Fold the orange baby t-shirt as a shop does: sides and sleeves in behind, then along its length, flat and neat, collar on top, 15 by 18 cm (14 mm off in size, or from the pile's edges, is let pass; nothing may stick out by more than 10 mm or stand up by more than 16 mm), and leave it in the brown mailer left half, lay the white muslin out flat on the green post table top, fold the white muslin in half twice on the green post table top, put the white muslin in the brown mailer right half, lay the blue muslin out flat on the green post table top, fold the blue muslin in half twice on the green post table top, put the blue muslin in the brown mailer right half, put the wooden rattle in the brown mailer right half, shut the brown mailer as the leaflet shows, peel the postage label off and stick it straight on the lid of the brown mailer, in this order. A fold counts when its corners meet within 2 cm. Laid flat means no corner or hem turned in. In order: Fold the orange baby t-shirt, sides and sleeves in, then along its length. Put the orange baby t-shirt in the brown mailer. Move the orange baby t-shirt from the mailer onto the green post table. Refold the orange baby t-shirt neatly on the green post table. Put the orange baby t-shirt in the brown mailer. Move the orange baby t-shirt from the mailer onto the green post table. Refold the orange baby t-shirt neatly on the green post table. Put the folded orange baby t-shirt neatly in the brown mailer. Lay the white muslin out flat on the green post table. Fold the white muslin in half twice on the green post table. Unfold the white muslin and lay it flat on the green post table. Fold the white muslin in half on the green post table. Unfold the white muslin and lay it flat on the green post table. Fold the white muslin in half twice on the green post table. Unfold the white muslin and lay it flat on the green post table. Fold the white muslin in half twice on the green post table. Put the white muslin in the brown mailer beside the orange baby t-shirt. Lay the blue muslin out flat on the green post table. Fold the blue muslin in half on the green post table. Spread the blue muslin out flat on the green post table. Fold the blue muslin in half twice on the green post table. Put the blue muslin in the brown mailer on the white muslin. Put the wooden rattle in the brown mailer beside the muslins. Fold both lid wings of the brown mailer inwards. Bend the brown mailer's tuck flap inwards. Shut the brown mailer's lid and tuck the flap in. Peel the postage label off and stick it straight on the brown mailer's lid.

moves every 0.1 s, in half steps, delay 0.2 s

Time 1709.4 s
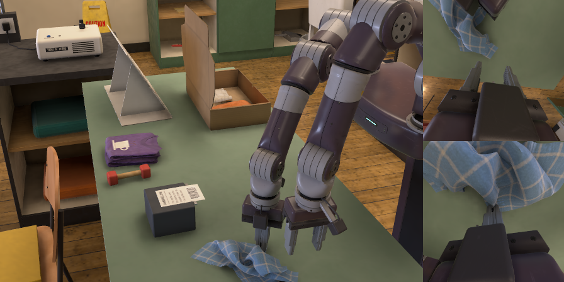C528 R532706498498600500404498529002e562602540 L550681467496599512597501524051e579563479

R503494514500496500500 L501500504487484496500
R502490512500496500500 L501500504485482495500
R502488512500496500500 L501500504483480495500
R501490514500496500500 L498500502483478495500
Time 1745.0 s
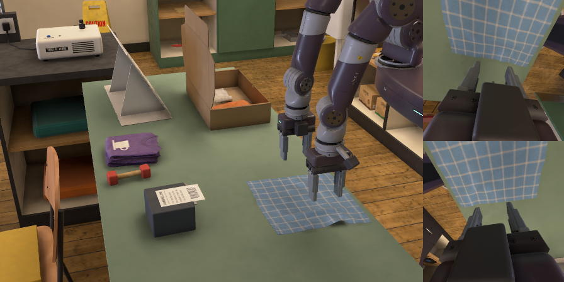C528 R561685574502600501403502475057e583563584 L573685522502600500597498523058e599564522

L521520504
L527526503500500500484
L529530505
L529534505500500500492
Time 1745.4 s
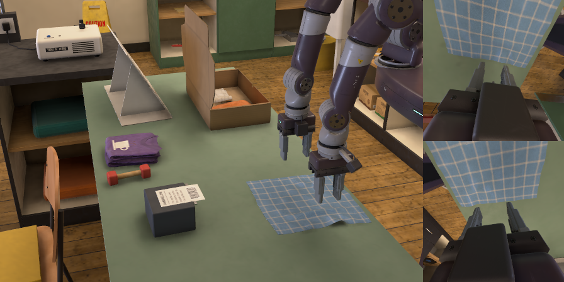C528 R561685574502600501403502475057e583563584 L576689523502600500597498523025e599567523

L529538505500500502500
L527538503500500502497
L520536500500500502500
L512534498498500502500
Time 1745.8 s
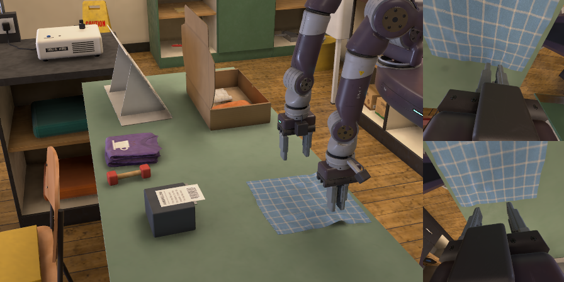C528 R561685574502600501403502475057e583563584 L582697524502600500597498523012e597573524

L507528497
L505520495
L501510496500500502500
hold
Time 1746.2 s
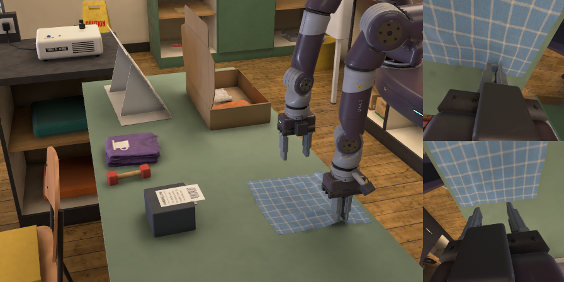C528 R561685574502600501403502475057e583563584 L584704523501600499597499523012e596579523

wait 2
L502498502
hold
L502500502
L504502501
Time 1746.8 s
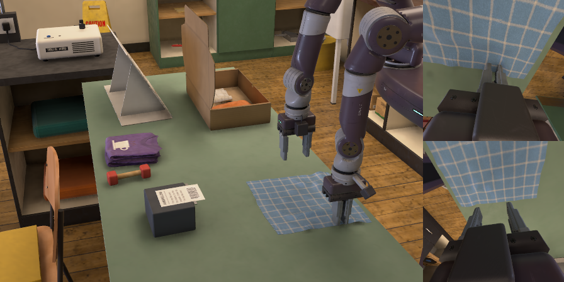C528 R561685574502600501403502475057e583563584 L584705523500600500597500523012e596580523

L504502499500500500505
hold
hold
L502502500
